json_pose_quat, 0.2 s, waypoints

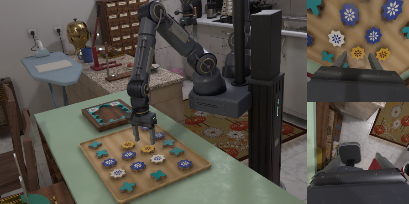R 397 -202 317, 0 0 -100, 0 -100 0, 110. L 101 599 68, 0 0 -100, 99 13 0, 67. Base. Camera -732 1443 694, 62 -69 -36, -77 -63 -11
{"right": {"position": [0.397, -0.202, 0.317], "rotation": [0.000, -1.000, 0.000, 0.001], "gripper": 0.110}, "left": {"position": [0.101, 0.599, 0.068], "rotation": [0.000, 0.661, 0.750, 0.000], "gripper": 0.067}, "base": [0.000, 0.000, 0.000]}

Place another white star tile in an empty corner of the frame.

{"right": {"position": [0.396, -0.202, 0.317], "rotation": [0.000, -1.000, 0.000, 0.000]}, "left": {"position": [0.055, 0.613, 0.068], "rotation": [0.000, 0.658, 0.753, -0.001]}}
